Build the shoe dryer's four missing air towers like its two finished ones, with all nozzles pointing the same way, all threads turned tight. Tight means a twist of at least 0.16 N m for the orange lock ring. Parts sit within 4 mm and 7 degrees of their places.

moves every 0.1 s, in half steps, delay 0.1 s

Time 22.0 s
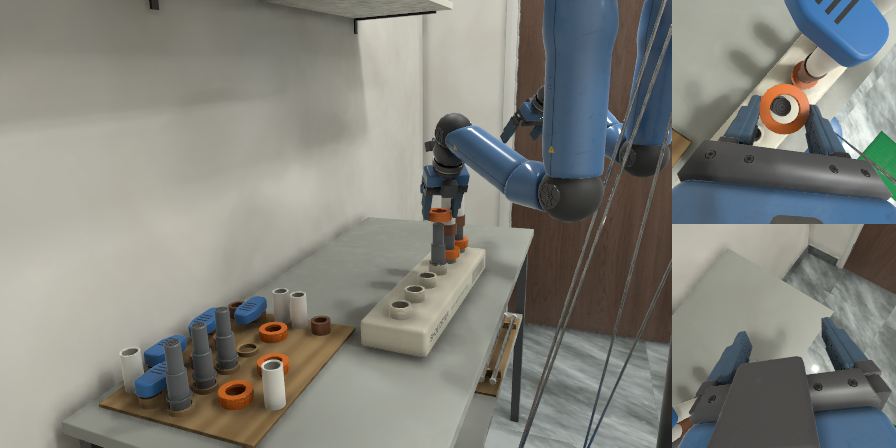C516 R639550651476571567594500533094e675549547 L564582561496589545600500509058e600549465

hold
L500510500503500499500
L497522501
L497530501
L500536500502500501500
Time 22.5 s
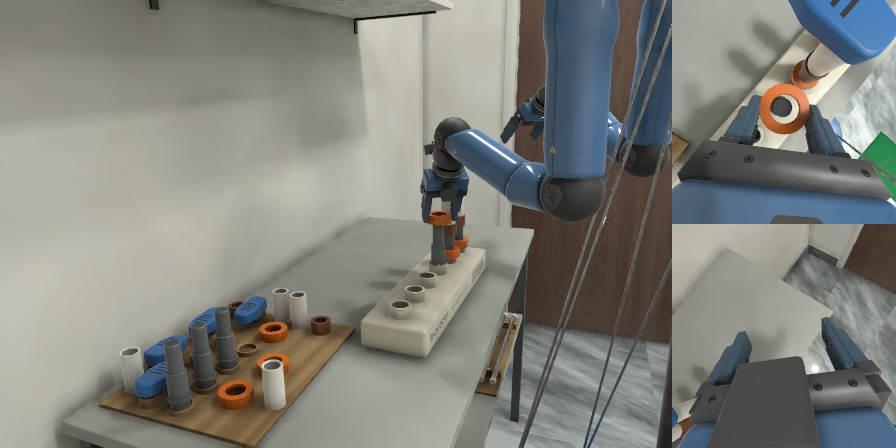C516 R639550651476571567594500533094e675549547 L564585561496589546600500509058e601549464

L500548500
L501556498
L501550498
L500540500
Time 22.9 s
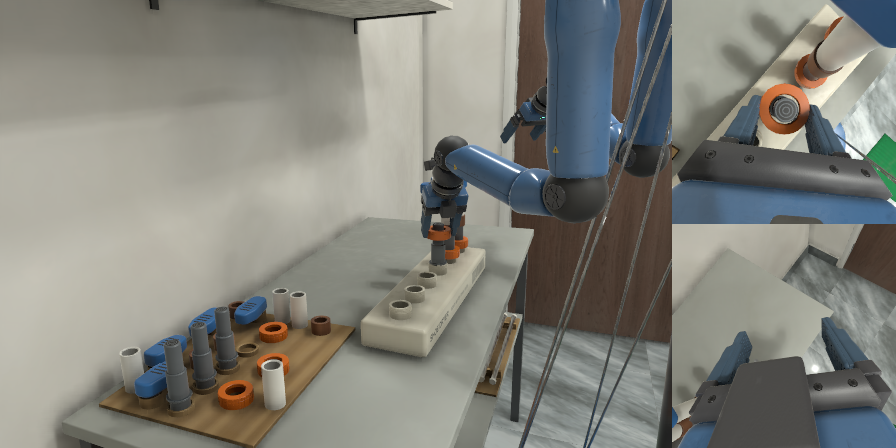C516 R639550651476571567594500533094e675549547 L564595561496589546600500509058e601549462

L500532500
L500530500
L501536498
L500540500
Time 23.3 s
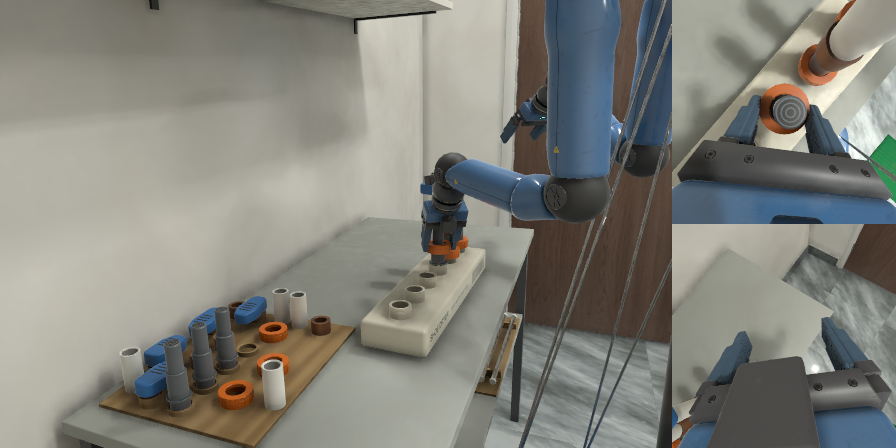C516 R639550651476571567594500533094e675549547 L564603561496589546600500509058e602549462

L500534500
L500522500
hold
hold
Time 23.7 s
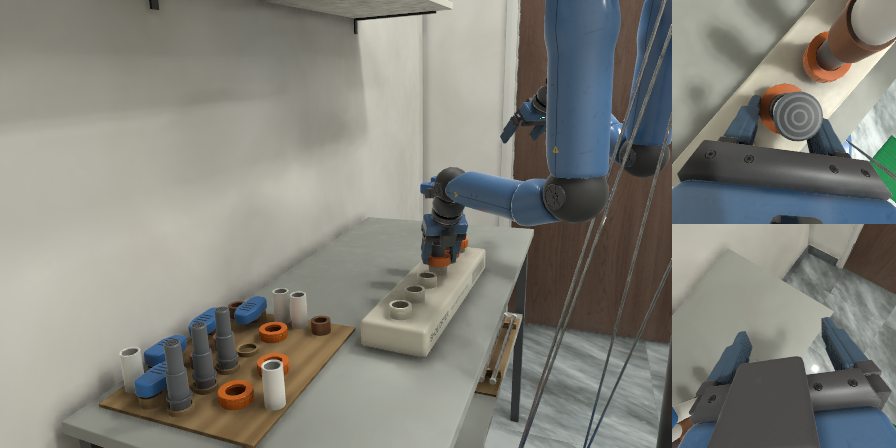C516 R639550651476571567594500533094e675549547 L564610561496589546600500509058e601549463

hold
hold
L500504500500534500500
L500504500500570500500
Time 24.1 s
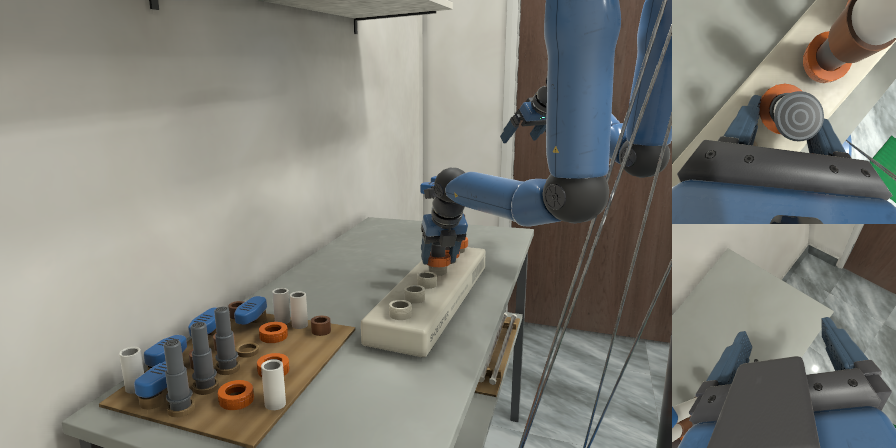C516 R639550651476571567594500533094e675549547 L564610561497588547600500506058e601549463

L500504500499586502500
L500504500499594502500
L500504500499604502500
L500504500499608502500
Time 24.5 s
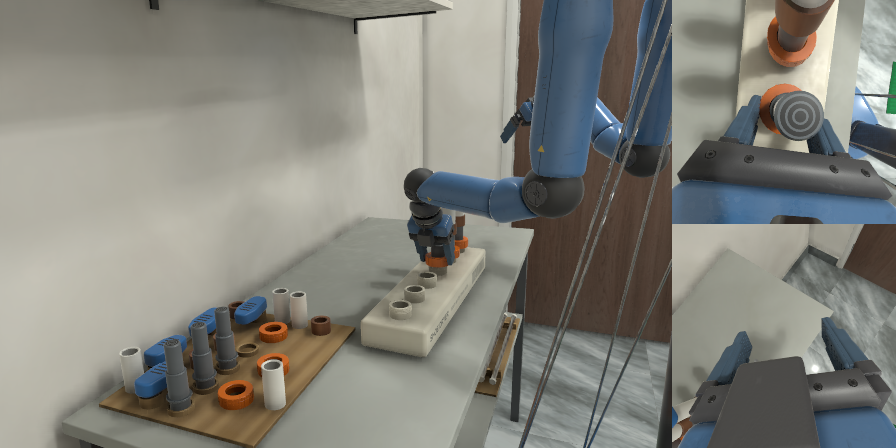C516 R639550651476571567594500533094e675549547 L564610561527588538582500442058e596549472

L500504500499612502500
L502504501499612502500
L500504500502612501500
L500504500502612501500
